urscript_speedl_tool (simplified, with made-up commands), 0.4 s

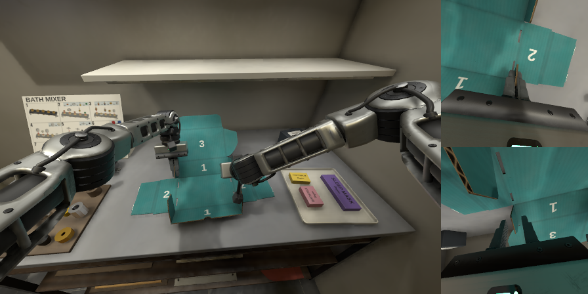R 47 414 392, -10 72 69, -99 0 -14, 30. L -175 436 391, 5 94 -35, -99 0 -14, 2. Base. Head -8 38. Camera 1290, 0 62 79, 100 0 0

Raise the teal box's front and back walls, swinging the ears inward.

right: speedl(in_tool([0.155, -0.001, -0.069, 0.00, -0.07, 0.00]), a=5)
right: rq_move(185)
left: speedl(in_tool([-0.004, 0.000, 0.010, 0.00, 0.04, 0.00]), a=5)
left: rq_move(254)
set_base([0.000, 0.000, 0.000])
set_head([0.00, 0.00])
